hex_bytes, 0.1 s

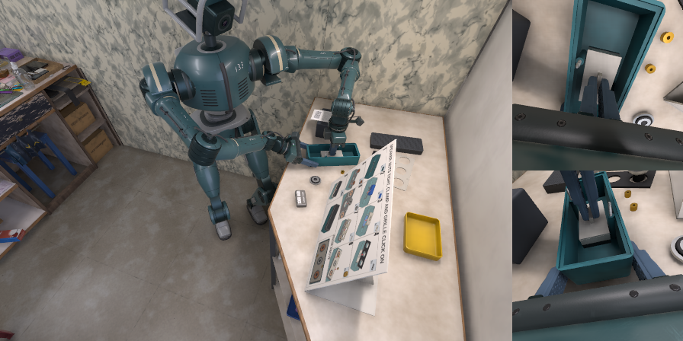R 188 813 801, 89 46 -1, -1 0 -100, 80. L 262 788 800, -1 100 0, -1 0 -100, 5. Base. Camera 830, -4 74 67, 100 6 0

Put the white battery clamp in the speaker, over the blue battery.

8008008008008008005D680280080D800800800D90800800800
